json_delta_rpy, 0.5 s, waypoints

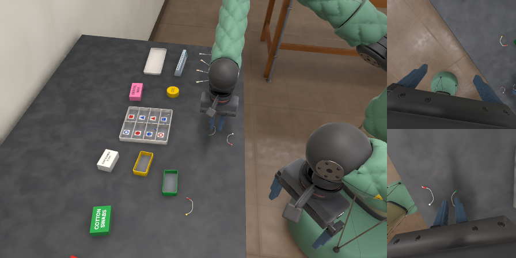R 683 -354 30, 0 0 -100, 76 -65 0, 16. L 789 44 186, 0 0 -100, 0 -100 0, 110. Camera 1123 148 721, -39 -56 -73, -84 53 4

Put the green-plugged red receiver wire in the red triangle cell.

{"right": {"position": {"x": -0.8, "y": -1.8, "z": -18.4}, "rotation": {"roll": -0.4, "pitch": 0.1, "yaw": 0.5}, "grip": 0.00}, "left": {"position": {"x": 0.1, "y": 0.4, "z": 0.0}, "rotation": {"roll": -0.1, "pitch": -0.1, "yaw": 0.0}}}
